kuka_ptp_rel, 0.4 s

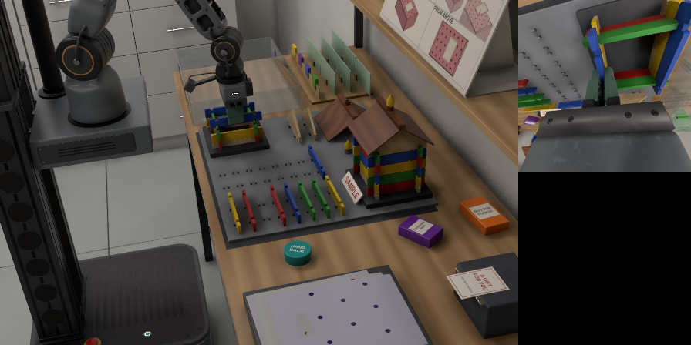R joints 18 20 129 0 30 -19, 389 -108 97, 1 0 -100, -1 100 0, 5. Torso joints 471. Base. Camera 224 -1614 890, 12 84 -53, 98 -18 -7

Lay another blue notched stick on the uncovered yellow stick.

PTP_REL {A1 0.13, A2 0.98, A3 -0.08, A4 0.01, A5 -0.90, A6 -0.14}
GRIP(0.3)
